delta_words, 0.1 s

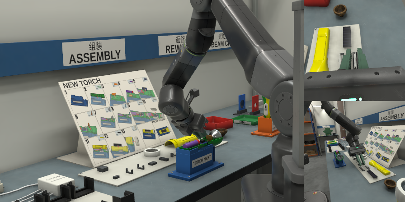R 160 388 1558, 49 66 57, 76 0 -65, 14. Base. Camera 1240, -1 16 99, 100 4 0

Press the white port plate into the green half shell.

R right 3 down 10 away 2 tipaway 0
